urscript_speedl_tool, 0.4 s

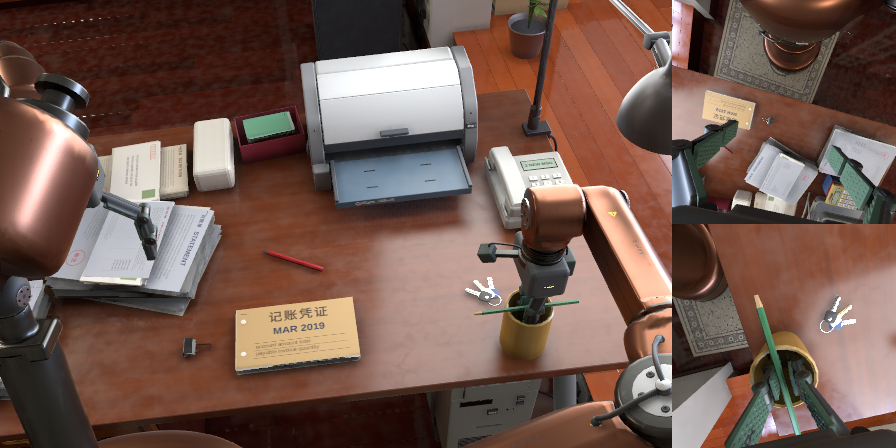R 257 1007 704, 0 100 0, -10 0 100, 13. L -375 709 622, 0 100 0, -100 0 -9, 138. Camera 1810, -5 73 69, 100 7 0

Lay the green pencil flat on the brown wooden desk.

speedl(in_tool([0.002, 0.002, -0.094, 0.00, -0.11, 0.00]), a=5) # right
rq_move(231) # right
speedl(in_tool([0.000, 0.000, 0.000, 0.00, 0.00, 0.00]), a=5) # left
rq_move(0) # left
